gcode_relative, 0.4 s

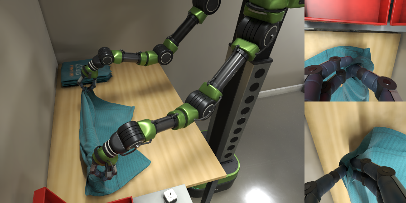R 806 -140 972, 27 0 -96, -96 6 -27, 2, tips 0 -20 143, 12 -1 145, -12 -1 145. L 791 438 972, 26 0 -96, 96 -6 26, 0, tips 0 -4 142, 12 -12 143, -12 -5 146. Base. Camera 736 921 1716, -22 -74 -64, -96 28 1

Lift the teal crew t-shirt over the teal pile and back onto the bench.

T1 G91 G1 X5.4 Y-2.5 Z-46.7 A-0.4 B0.8 C0.0 S0.0
T2 G91 G1 X1.4 Y-0.9 Z-47.2 A-0.1 B0.7 C0.5 S0.0
